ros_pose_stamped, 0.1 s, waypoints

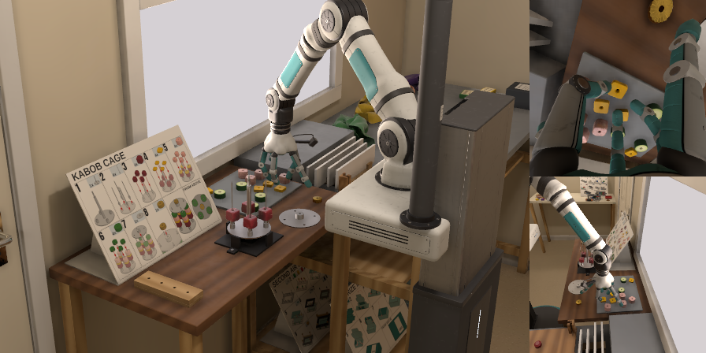R 561 -227 914, -1 0 -100, 44 90 0, 41, tips 0 -28 147, 105 -34 136, 17 23 147, -17 23 147, -113 -36 129. Base. Camera -640 1687 1918, 50 -76 -41, -84 -55 0
pose: {position: {x: 0.5610, y: -0.2266, z: 0.9143}, orientation: {x: -0.226, y: -0.974, z: 0.001, w: 0.003}}
gripper: {position: 0.0409}
thumb: {thumb_x: 0.0000, thumb_y: -0.0285, thumb_z: 0.1468}
index: {index_x: 0.1049, index_y: -0.0340, index_z: 0.1361}
middle: {middle_x: 0.0169, middle_y: 0.0229, middle_z: 0.1470}
ring: {ring_x: -0.0169, ring_y: 0.0229, ring_z: 0.1466}
little: {little_x: -0.1125, little_y: -0.0361, little_z: 0.1294}
base: {forward: 0.0000, left: 0.0000, turn_left: 0.000}

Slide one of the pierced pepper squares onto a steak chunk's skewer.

pose: {position: {x: 0.5603, y: -0.2266, z: 0.8846}, orientation: {x: -0.226, y: -0.974, z: 0.001, w: 0.002}}
gripper: {position: 0.0437}
thumb: {thumb_x: 0.0000, thumb_y: -0.0297, thumb_z: 0.1468}
index: {index_x: 0.1094, index_y: -0.0355, index_z: 0.1320}
middle: {middle_x: 0.0181, middle_y: 0.0244, middle_z: 0.1470}
ring: {ring_x: -0.0173, ring_y: 0.0234, ring_z: 0.1467}
little: {little_x: -0.1125, little_y: -0.0361, little_z: 0.1293}
base: {forward: -0.0002, left: 0.0001, turn_left: 0.000}
